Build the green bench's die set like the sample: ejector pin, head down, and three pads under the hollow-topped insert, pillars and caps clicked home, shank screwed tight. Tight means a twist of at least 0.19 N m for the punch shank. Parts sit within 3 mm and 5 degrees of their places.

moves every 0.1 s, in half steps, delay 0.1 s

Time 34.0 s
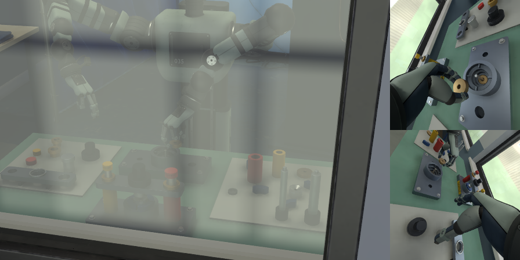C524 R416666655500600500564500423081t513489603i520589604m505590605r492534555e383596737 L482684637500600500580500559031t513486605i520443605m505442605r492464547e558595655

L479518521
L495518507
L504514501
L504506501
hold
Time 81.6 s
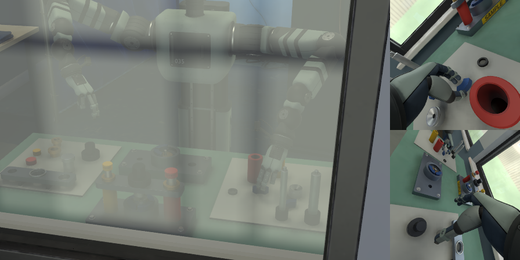C524 R416666655500600500564500423081t513489603i520589604m505590605r492534555e383596737 L550703603481598507532499595024t512480605i520444606m506443606r492466555e606622670

L497508504t500495500i500507500m500506500
L499506504m500506500
Lt501500500i500500499m500506499
Lt501495498i499504498m499503498
Lt501488497i499506498m499504497r500500498
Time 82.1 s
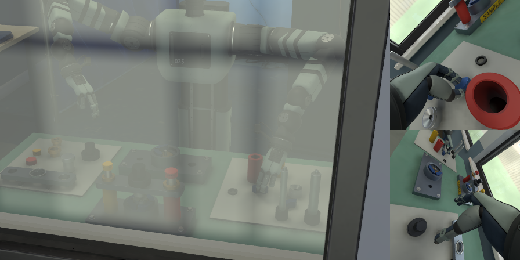C524 R416666655500600500564500423081t513489603i520589604m505590605r492534555e383596737 L549705603481598508533499594015t513477605i520450605m506451606r492466555e605623670

L500500502
Lr500500497
hold
Lr500500498
Lr500500498
hold
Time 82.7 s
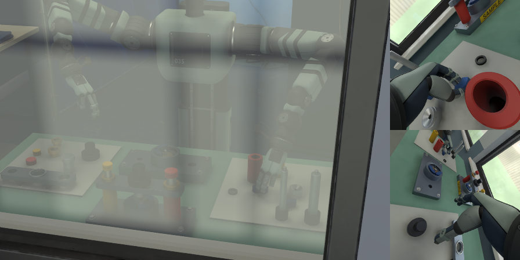C524 R416666655500600500564500423081t513489603i520589604m505590605r492534555e383596737 L549705603481598508533499594013t513476605i520451605m505450605r492466551e605623670

Lr500500498
L500496502
L500486502t500489497r500499498
L500472502500502500500
L497448504498506498500
L493428505498512498500m500505498r499499499
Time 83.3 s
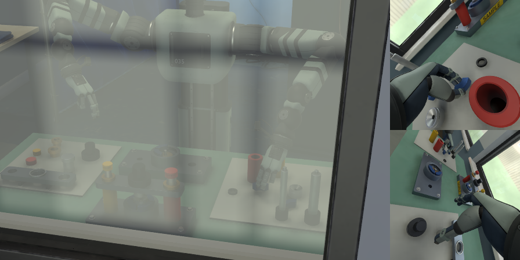C524 R416666655500600500564500423081t513489603i520589604m505590605r492534555e383596737 L549700603482598508535499594013t512476604i520451605m505449605r492465548e606620671

L484414512498518498500t502488497m500506498
L473406518499524496500t502487496i499506498e497468506
L458408526499528494500t502486495m499507497r500499499e492466501
L444418536499530494500i498507498
L433432543499532494500t502486496
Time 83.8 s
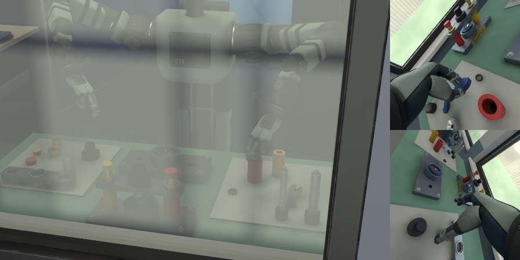C524 R416666655500600500564500423081t513489603i520589604m505590605r492534555e383596737 L540677608488599510555499584013t512475604i520450606m505449605r491464547e605611673

L424446548499532494500
L418460553497532495500
L413474556497534495500
L411488558497534495500
L411496558497534495500
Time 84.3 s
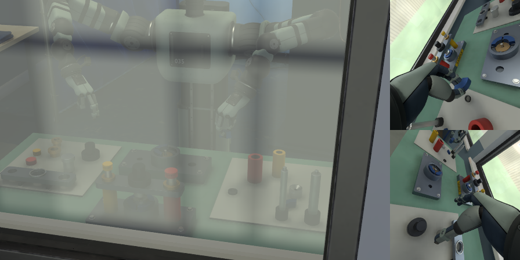C524 R416666655500600500564500423081t513489603i520589604m505590605r492534555e383596737 L521668620495599510576497565013t512475604i519450606m505449605r491464547e598603669

L413508558496532497500e446486468
L413514558496530497500e442494465
L415524556496528497500
L417530555496526497500
L426538550496520499500
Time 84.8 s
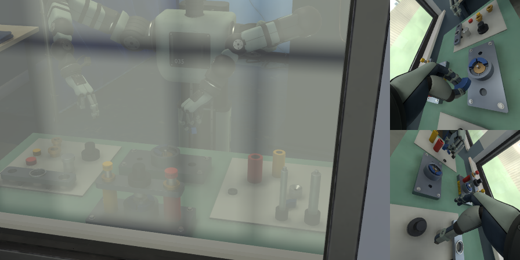C524 R416666655500600500564500423081t513489603i520589604m505590605r492534555e383596737 L495673636502600506592496539013t512475604i519450606m505449605r491464547e579599659

L437544541498516500500
L457546530
L477542519
L490532511500500502500
L499522504
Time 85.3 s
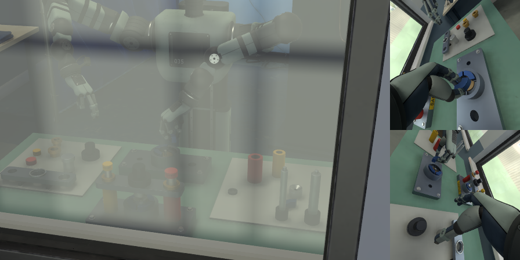C524 R416666655500600500564500423081t513489603i520589604m505590605r492534555e383596737 L484684643503600505594496533013t512475604i519450606m505449605r491464547e568603653

L502512500
L504506503
L504502503
hold
L502498500
hold
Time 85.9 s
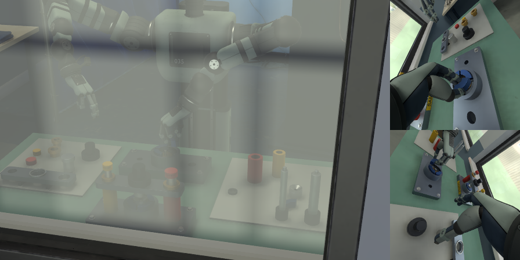C524 R416666655500600500564500423081t513489603i520589604m505590605r492534555e383596737 L484686642502600505594496533013t512475604i519450606m505449605r491464547e567604653

hold
hold
hold
L504500501
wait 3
L504498503503494508500e516518498
L504500503504488515500
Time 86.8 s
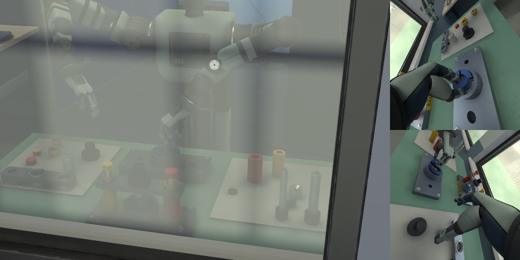C524 R416666655500600500564500423081t513489603i520589604m505590605r492534555e383596737 L484687642502600505594496533013t512475604i519450606m505449605r491464547e568605653

L504506503503492510500
L502508500501498504500
L500510502
L500510502500502500500
L502508500500506500500
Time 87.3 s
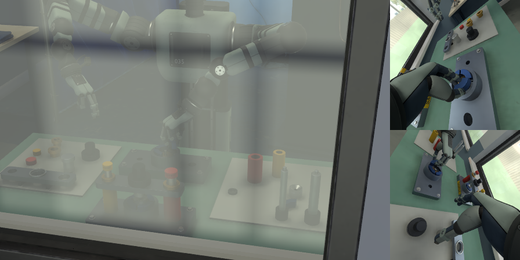C524 R416666655500600500564500423081t513489603i520589604m505590605r492534555e383596737 L484688643495600507593502538013t512475604i519450606m505449605r491464547e571609652

L504506501500508500500t501487496
L504506501
L504504503
L503502505500496502500
L503500505500490502500
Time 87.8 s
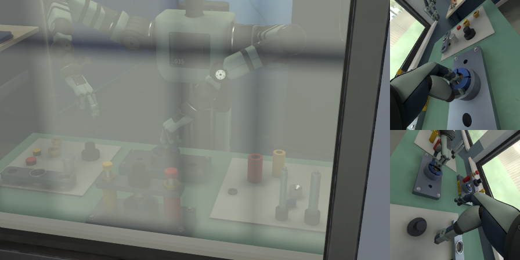C524 R416666655500600500564500423081t513489603i520589604m505590605r492534555e383596737 L484691642496600508594502534013t512475604i519450606m505449605r491464547e571610652

L503498505504486503500
L504498503508488503500
L504500501511492506500
L505502497513498508500
L507502497513502510500
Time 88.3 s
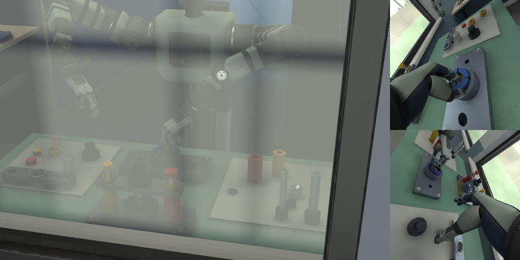C524 R416666655500600500564500423081t513489603i520589604m505590605r492534555e383596737 L484691643491599513590503543013t511475604i519450606m505449605r491464547e574612652

L507502497511504508500
L505502497509504505500
L504500499505504505500
hold
hold
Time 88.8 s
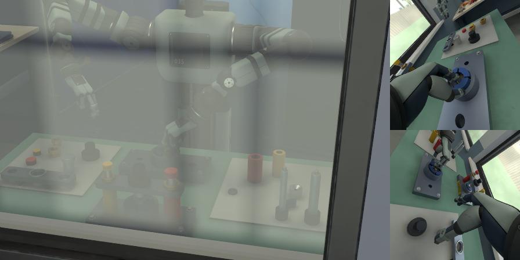C524 R416666655500600500564500423081t513489603i520589604m505590605r492534555e383596737 L485692642485597521591505540013t511475604i519450606m505449605r491464547e576615652

hold
L502500500t501493499i500504499m500504499
Lt500499500i500501500m500501500
Lt500501500i500499500m500499500
hold
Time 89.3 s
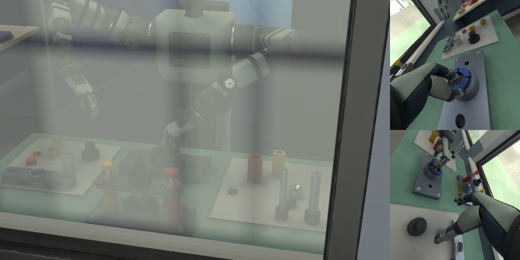C524 R416666655500600500564500423081t513489603i520589604m505590605r492534555e383596737 L485692642485597521591505540015t511476605i520450606m505448606r491464547e576615652

Lt500501499i500499499m500499499
Li500498500m500499500
Lt500503500i500496500m500496500
Lt500502500m500497500
Lt500501501i500496500m500497500r500501503
